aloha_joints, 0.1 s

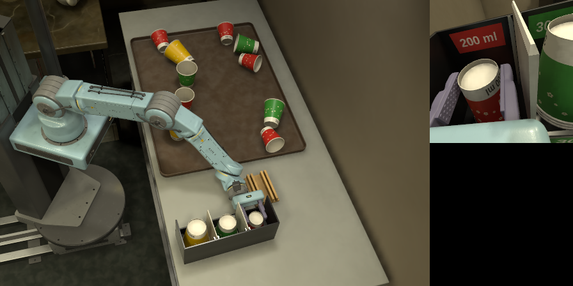R joints 0 72 -2 69 -140 79 -56, 802 -170 901, 57 -82 -1, -82 -57 1, 50. Torso joints 525. Base. Camera 831 -904 2335, -12 56 -82, 96 29 5
[0.003, 1.250, -0.029, 1.205, -2.448, 1.382, -0.980, 0.70, 0.525, 0.000, 0.000, 0.000]

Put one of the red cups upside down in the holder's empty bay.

[0.003, 1.250, -0.030, 1.205, -2.448, 1.382, -0.980, 0.81, 0.525, 0.000, 0.000, 0.000]
